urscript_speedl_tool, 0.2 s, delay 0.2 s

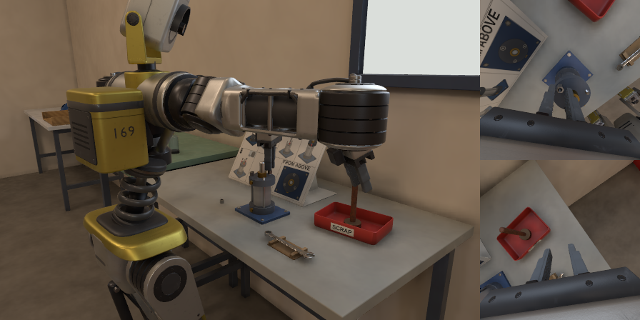R 276 274 774, 39 91 11, 27 0 -96, 32. L 90 318 1087, 0 100 0, -40 0 -92, 20. Base. Camera 473, 0 26 96, 100 2 0

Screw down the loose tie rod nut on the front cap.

speedl(in_tool([0.000, 0.000, 0.000, 0.00, 0.00, 0.00]), a=5) # right
rq_move(180) # right
speedl(in_tool([0.003, 0.001, 0.001, -0.01, 0.00, -2.13]), a=5) # left
rq_move(208) # left
set_base([0.000, 0.000, 0.00])
